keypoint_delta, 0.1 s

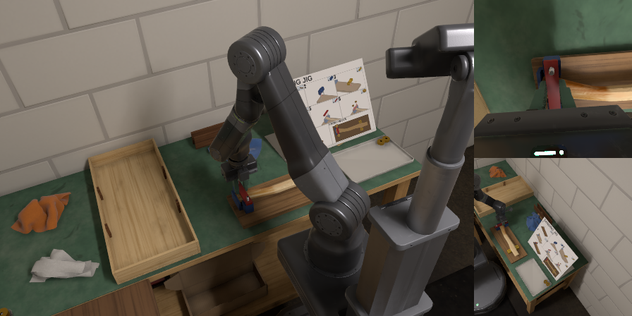R -58 974 947, 0 100 0, 92 0 40, 21. Base. Camera 1050, -5 66 75, 100 7 0

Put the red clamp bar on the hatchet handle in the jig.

R499501500489499494513499505 B500500500
